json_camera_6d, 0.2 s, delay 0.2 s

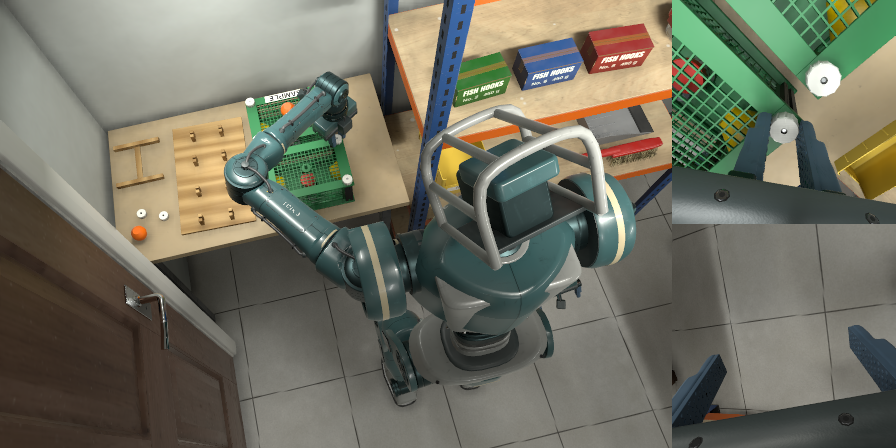R 682 234 1786, 36 56 75, -91 38 16, 110. L 3 -221 1493, 6 39 92, 69 -68 24, 24. Base. Camera 2205, -5 -39 -92
{"right": {"position": [0.682, 0.234, 1.786], "rotation": [0.193, 0.736, -0.649, -0.913, 0.376, 0.155], "gripper": 0.110}, "left": {"position": [0.003, -0.221, 1.493], "rotation": [-0.718, -0.625, 0.307, 0.694, -0.679, 0.241], "gripper": 0.024}, "base": [0.000, 0.000, 0.000]}

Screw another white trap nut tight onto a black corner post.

{"right": {"position": [0.682, 0.233, 1.786], "rotation": [0.193, 0.737, -0.648, -0.913, 0.376, 0.156], "gripper": 0.110}, "left": {"position": [0.003, -0.221, 1.493], "rotation": [0.171, -0.911, 0.376, 0.984, 0.135, -0.119], "gripper": 0.021}, "base": [0.000, 0.000, 0.000]}
